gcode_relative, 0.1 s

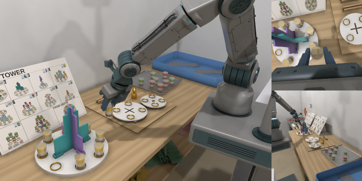R 476 302 185, 44 -14 -89, -28 -96 1, 37. Camera 30 962 630, 41 -81 -43, -88 -47 6

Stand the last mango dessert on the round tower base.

G91 G1 X-0.5 Y24.3 Z-1.9 A0.1 B-0.4 C0.5 S31.5
